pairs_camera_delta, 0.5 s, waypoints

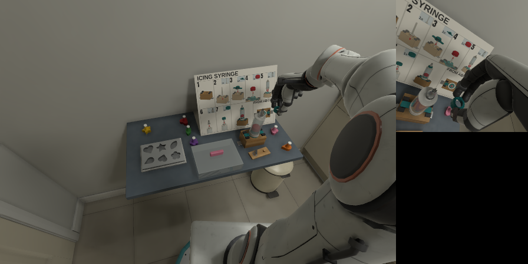R 334 -103 738, 2 65 76, 3 -76 65, 22, tips 21 42 177, 34 85 179, 9 86 177, -14 60 79, -31 60 72. Base. Head 2 50. Camera 719, 0 -65 -76

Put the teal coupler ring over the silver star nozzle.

position x=-46 y=-21 z=-26 rotation rx=-0.5 ry=-13.2 rz=-14.3 grip=-15 thumb thumb_x=+2 thumb_y=+24 thumb_z=-7 index index_x=-3 index_y=-13 index_z=-4 middle middle_x=-1 middle_y=-10 middle_z=-4 ring ring_x=+0 ring_y=+0 ring_z=+0 little little_x=+1 little_y=+0 little_z=+0
